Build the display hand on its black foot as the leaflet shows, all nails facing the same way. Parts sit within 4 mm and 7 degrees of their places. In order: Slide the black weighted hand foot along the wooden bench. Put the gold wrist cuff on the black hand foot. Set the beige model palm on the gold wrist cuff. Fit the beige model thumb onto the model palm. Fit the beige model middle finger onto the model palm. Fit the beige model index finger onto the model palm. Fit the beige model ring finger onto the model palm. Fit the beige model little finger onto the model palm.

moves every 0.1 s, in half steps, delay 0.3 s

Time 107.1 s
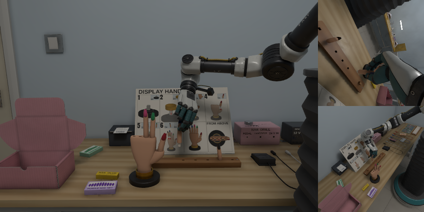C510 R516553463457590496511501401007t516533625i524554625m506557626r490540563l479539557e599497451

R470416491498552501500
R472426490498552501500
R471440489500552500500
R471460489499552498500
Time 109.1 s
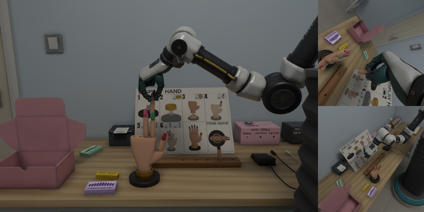C510 R490527453505591541401500514007t516533625i524554625m506557626r490540563l479539557e577520410

R482496476500552500500
R483496478500552500500
R483496475500552500500
R485496474502552499500
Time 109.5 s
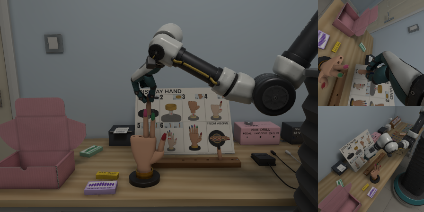C510 R486527449520591535413500549007t516533625i524554625m506557626r490540563l479539557e565517397

R486496473500552500500
R486496473501552502500
R488498472501552502500
R489502473500550500500
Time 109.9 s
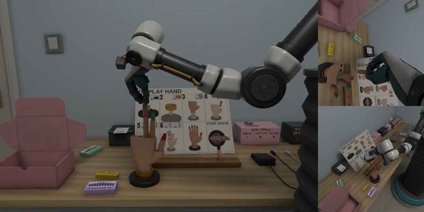C510 R483527444532591526436500577007t516533625i524554625m506557626r490540563l479539557e555510391

R492512474500548500500
R493524478500538500500
R496534483500528500500
R499534488500516500500
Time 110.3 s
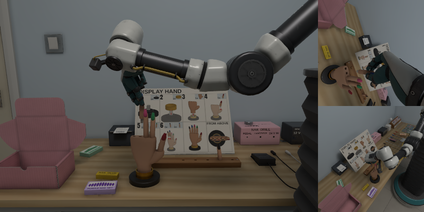C510 R481529438538591514466500594007t516533625i524554625m506557626r490540563l479539557e546502389

R501524494
R501512497
R501502497499500503500
hold
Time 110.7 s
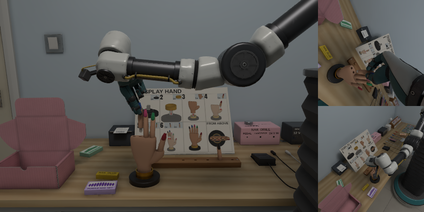C510 R480536436540591509479500598007t516533625i524554625m506557626r490540563l479539557e544500388

hold
hold
R501496497499500498500
R499496498497498495500
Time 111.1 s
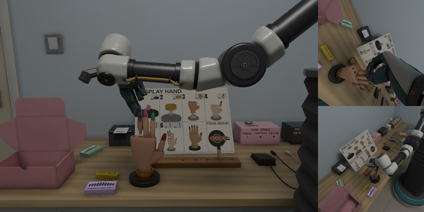C510 R480536436539592508480500598007t516533625i524554625m506557626r490540563l479539557e544500388

R496496498494498495500
R495496496493498493500
R498496497494498495500
R498496497497498495500
hold
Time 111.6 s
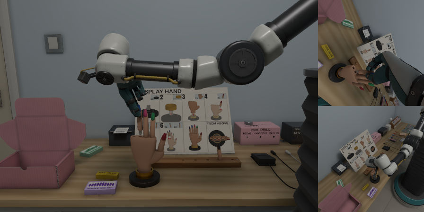C510 R479536436542591506479503598007t516533625i524554625m506557626r490540563l479539557e542497389

hold
hold
hold
R503498498498500501500
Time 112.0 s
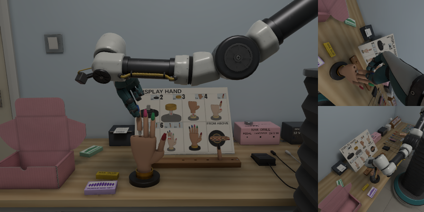C510 R479536435545589504478506597007t516533625i524554625m506557626r490540563l479539557e541496390

R503500498
R503504498
R503508498
R503510498
R501508497
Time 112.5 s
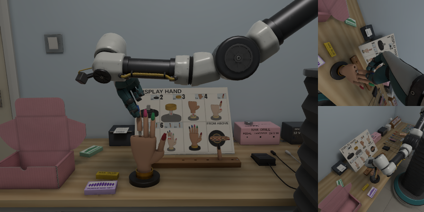C510 R479537435544590504478507597007t516533625i524554625m506557626r490540563l479539557e541496390

R501504497
hold
hold
R503502498
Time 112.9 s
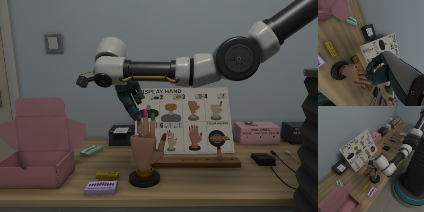C510 R479539435544590504478507597007t516533625i524554625m506557626r490540563l479539557e541496390

R503508498
R503510498
R502508499
hold
R501500497501500502500
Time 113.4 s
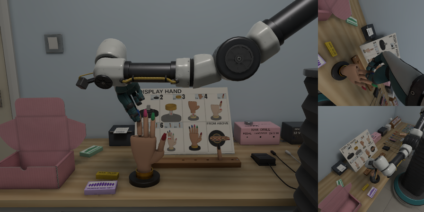C510 R479541435544590504478507597007t516533625i524554625m506557626r490540563l479539557e541497390

R502498496
hold
hold
Rt500502499m500498499
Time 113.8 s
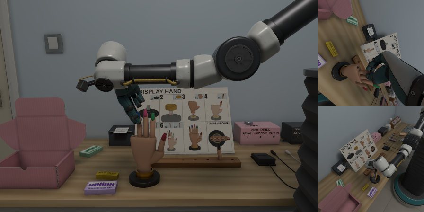C510 R479542435544590504478507597007t516533625i524554625m506556626r490540563l479539557e541497390

Rt500499500m500499500
Rt500498500i500502500m500502500
Rt500496500i500505500m500505500
Rt500494500i500509501m500510500r500500501l500500501
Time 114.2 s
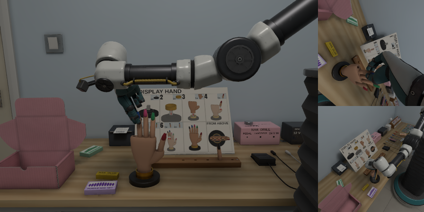C510 R479542435544590504478507597008t516532625i524554625m507556626r490540563l479539557e542497390

Rt500496500m500508500r500500502
Rt500499500i500505501m500504500l500500502
Rt500502500i500503500
R502494499r500500501
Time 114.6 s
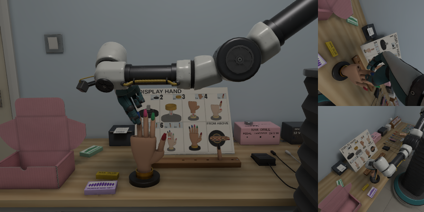C510 R479542435544590504478507597021t515527625i524562625m507565626r490540564l479539558e542497390

R502490499
R502482499
R503474498
R503462498
R502452496
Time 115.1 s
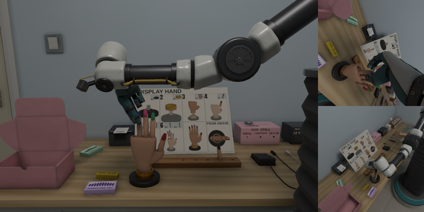C510 R479541435544590504478507597021t515529625i524565625m507565626r490540566l479539559e542497390

R503446498t500498500i500501500m500501500
R513444501500498500500
R526454506500496500500i500501500
R542476512502494499500i500501500
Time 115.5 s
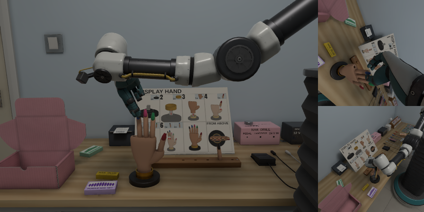C510 R479534435544590504478507597021t515529625i524565625m507565626r490540566l479539559e541496390

R560502517502492499500
R575528522503490501500
R586548524503488501500
R588560527503488501500
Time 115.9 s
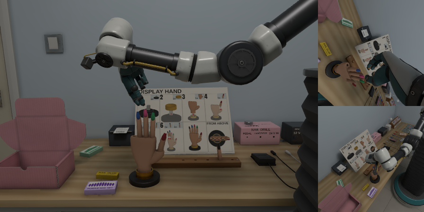C510 R485527437543590506475506597024t515527625i524566625m507566626r490540566l479539559e547503390

R588566527503488501500
R588568527502488499500
R587566525502488499500
R586566526503488501500
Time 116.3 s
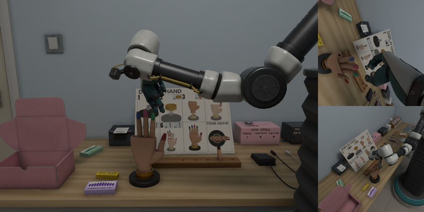C510 R502538443542590510467505594024t515527625i524566625m507566626r490540566l479539559e565517393

R587568525503488501500
R588568527503488501500
R588566527503488501500
R588568527503488501500
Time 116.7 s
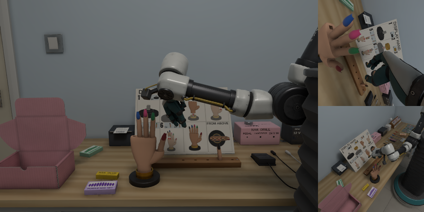C510 R519552449541590515459503591024t515527625i524566625m507566626r490540566l479539559e587526396

R586564526503488501500
R583558526504488502500
R573550523501488502500
R560540517501490502500
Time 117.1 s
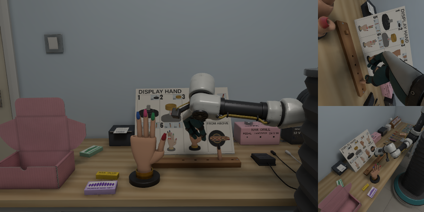C510 R537566455539590520451502587024t515527625i524566625m507566626r490540566l479539559e609527402

R541528511
R523518506
R508508502502498499500
hold
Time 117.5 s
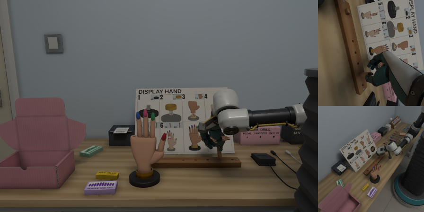C510 R551576460536590524445500583024t515527625i524566625m507566626r490540566l479539559e625524406

R499498498500500500500
hold
hold
hold
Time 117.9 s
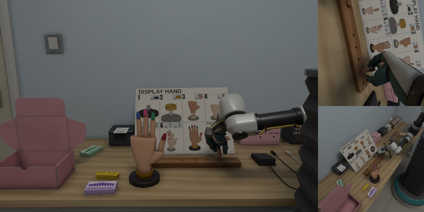C510 R553578460536590525444500583024t515527625i524566625m507566626r490540566l479539559e626524407

hold
R494498499
hold
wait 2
R497498495
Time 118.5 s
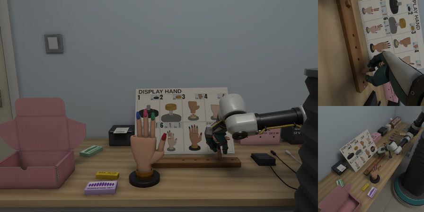C510 R553578461536590525444500583024t515527625i524566625m507566626r490540566l479539559e626524407

R493498493
R490498490
R492498491
R496498493
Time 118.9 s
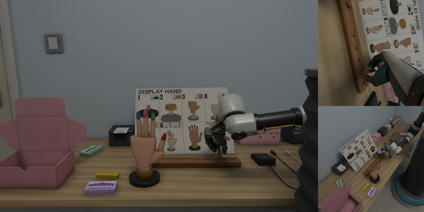C510 R552578460536590525444500583024t515527625i524566625m507566626r490540566l479539559e625524406

hold
hold
Rt500506500i500495500m500494500
hold
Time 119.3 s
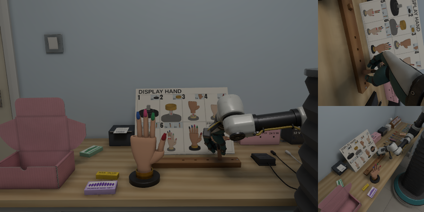C510 R551578459536590525444500583024t515527625i524566625m507566626r490540566l479539559e624525405

Rt500506500i500495500m500494500
Rt500506500i500495500m500493500
Rt500505500i500495500m500493499
Rt500506500i500494500m500499499
Rt499501500i500494500
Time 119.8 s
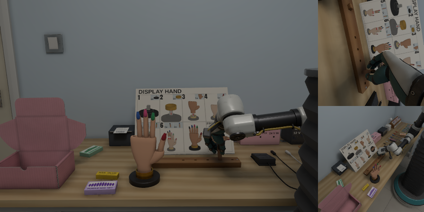C510 R551578459536590525444500583013t515533625i524561625m507560626r490540566l479539559e624525405

Rt499500499i500494500
Rt500505498i500499499m499496498
Rt500507498r500500499l500500499
Rm500496499r500500498
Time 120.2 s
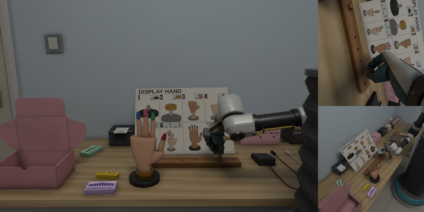C510 R551578459536590525444500583007t515535625i524555626m507560626r490540566l479539559e624525405

Rt500505499
Ri499499500l500500499
hold
hold
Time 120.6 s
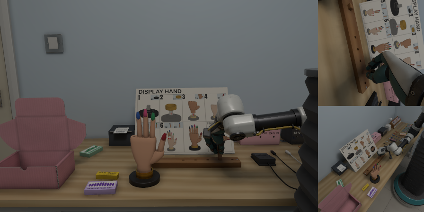C510 R551579459536590525444500583006t515537625i524555625m506560626r490540565l479539558e624525405

R499494498
R499490498
R499484498
R499476498
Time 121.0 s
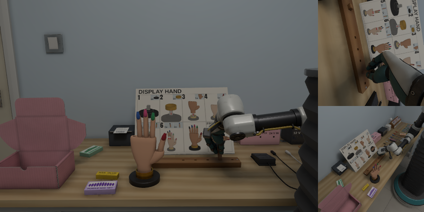C510 R551578459536590525444500583006t515536625i523555625m507560626r491540564l478539558e624525405

R496468498
R491460497
R478450493
R462444487500502500500
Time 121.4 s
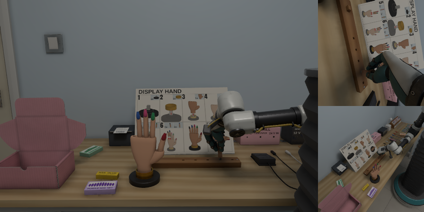C510 R551574459536590525444500583006t515536625i523555625m507560626r491540564l478539558e625525406

R440436480500504500500
R423430475500506500500
R413428472500506500500
R410426471498506501500
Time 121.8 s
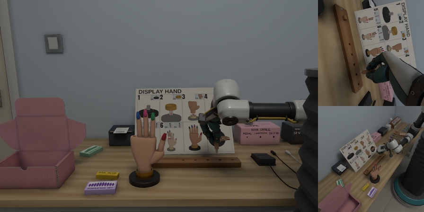C510 R544564457536590524445500584006t515536625i523555625m507560626r491540564l478539558e617526405

R410426471498506501500
R410424471498506501500
R410426471500506500500
R410426471501506502500
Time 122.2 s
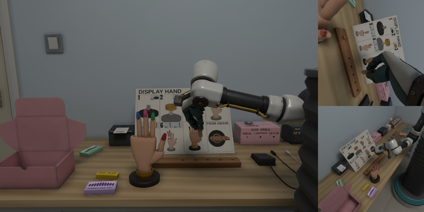C510 R527549451537590522449500586006t515536625i523555625m507560626r491540564l478539558e595527398

R410424471499506503500
R410424471499506503500
R412426470
R414428469500504500500
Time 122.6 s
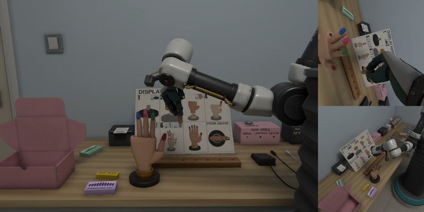C510 R508535446537591520453500588006t515536625i523555625m507560626r491540564l478539558e572521393

R412436470498506501500
R413448472499506503500
R422470473499506503500
R431490477499504503500
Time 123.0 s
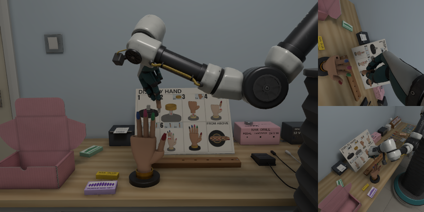C510 R490521440537591518456500590006t515536625i523555625m507560626r491540564l478539558e553509389

R449516482499504503500
R465534485
R484552491
R495560496
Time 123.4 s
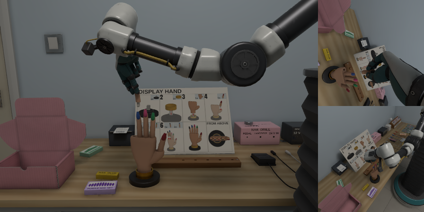C510 R476519436537591517459500591006t515536625i523555625m507560626r491540564l478539558e542498387

R502564499
R502558499
R503546498
R503534498
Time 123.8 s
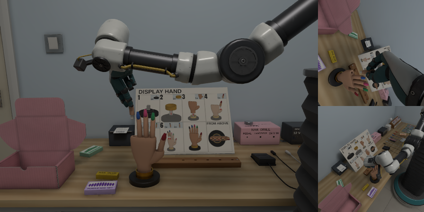C510 R473531435537592516459500591006t515536625i523555625m507560626r491540564l478539558e543499387

R502522499
R501512497
R501504497
hold
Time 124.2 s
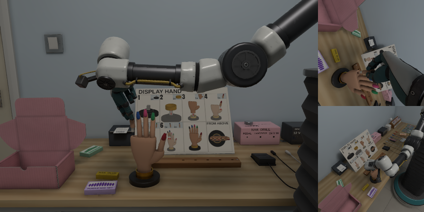C510 R473540435537592516459500591006t515536625i523555625m507560626r491540564l478539558e544500387

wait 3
R503496498
R505494497
hold
R505496497
